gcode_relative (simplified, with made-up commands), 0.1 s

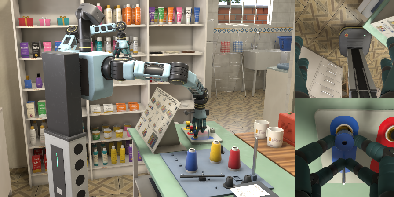R 481 -439 63, 1 0 -100, 66 75 1, 21, tips 19 -19 130, 19 18 131, -19 7 127, -19 -5 126. L 472 146 418, 0 0 -100, 0 -100 0, 112, tips 19 66 131, 19 -66 131, -19 -66 131, -19 66 131. Base. Camera -1008 -1306 672, 75 62 -24, 64 -77 -1

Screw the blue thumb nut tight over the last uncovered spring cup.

T1 G91 G1 X-3.8 Y-0.7 Z-1.0 A0.0 B-0.1 C-12.3 S5.7
